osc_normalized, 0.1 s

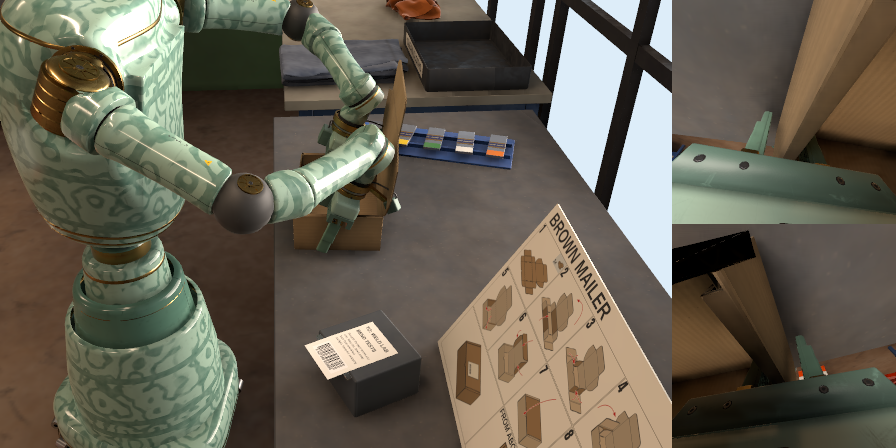R 451 -110 22, -38 -2 -92, 4 -100 1, 34. L 427 132 22, -39 -2 -92, 4 -100 1, 34. Base. Camera 555 -1218 794, -6 83 -55, 100 7 0

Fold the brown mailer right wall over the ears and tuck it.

[0.003, -0.014, -0.007, -0.068, -0.004, 0.002, 0.39, -0.003, 0.013, -0.007, 0.087, 0.004, 0.011, 0.39, 0.000, 0.000, 0.000]
